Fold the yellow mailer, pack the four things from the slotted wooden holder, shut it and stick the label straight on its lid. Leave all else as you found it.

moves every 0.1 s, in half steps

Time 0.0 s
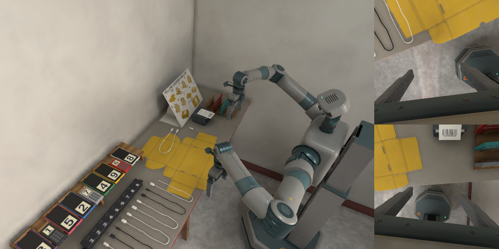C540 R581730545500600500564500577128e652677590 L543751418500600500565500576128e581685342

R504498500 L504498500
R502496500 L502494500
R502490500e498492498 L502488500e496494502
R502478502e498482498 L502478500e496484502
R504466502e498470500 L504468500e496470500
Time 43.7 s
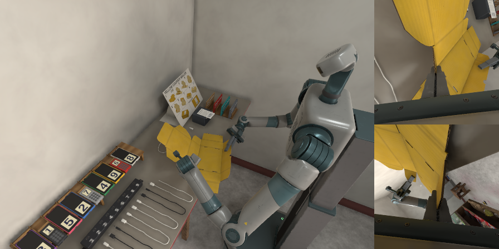C540 R566763492450525417573564476003e685740546 L514755453516581557560446560002e555735356

R455502514496506457500 L461516537491496539500
R455504514496506457500 L461516537493496539500e504512530
R455504514494508458500 L461516537495494538500
R455506514493508457500 L464518538498492538500
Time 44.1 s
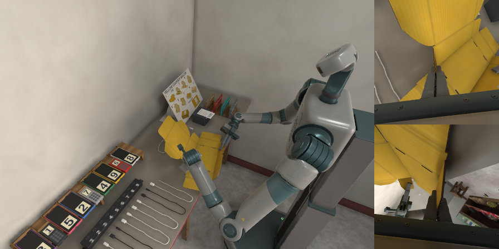C540 R558764495454536418585544471003e674737553 L507759459495585552568465564002e555736361

R455506514493508457500 L464518538499492537500
R453506515493508457500 L464520538499490537500
R453506515491510458500 L464520538502488537500
R454506517491510458500 L465522539504488536500
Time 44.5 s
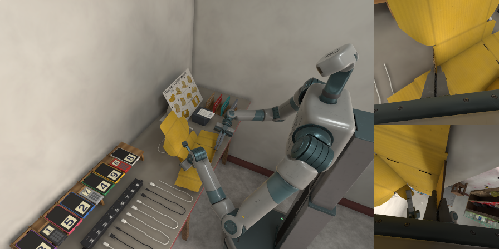C540 R550765498460543419592519465003e662735557 L500762466473583549569481570002e559740365

R454508517488510458500 L467522538505488535500
R454508517488510458500 L467522538507486533500
R454510517488512458500 L465522539510484534500
R456510518488512461500 L466522541512484534500
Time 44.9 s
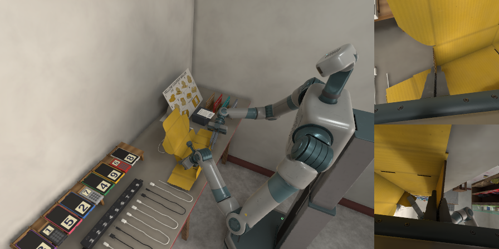C540 R542767501467547418591493459003e649733558 L494766473453574548565493575002e566745370

R462510516490512469500 L471522537513482531500
R469506513495510481500 L476518530513480531500
R478504508 L488516523513476531500
L499514514514472533500
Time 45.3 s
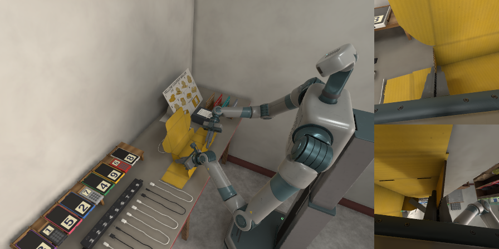C540 R536768504469549418586479454003e642731558 L489770479435561545556498583002e577750378

L505510506512476527500
L508506501
L504504499504496507500
L504506499
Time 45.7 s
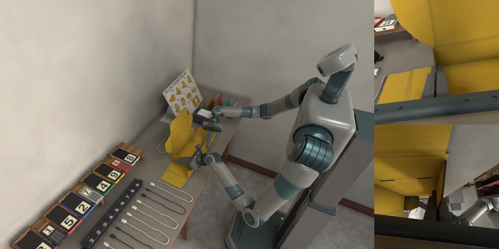C540 R535768505469549419586479454003e641731558 L490771480425552541548500588002e587753383

hold
hold
R499502496500500500540 L504508499
R502496499500500500540
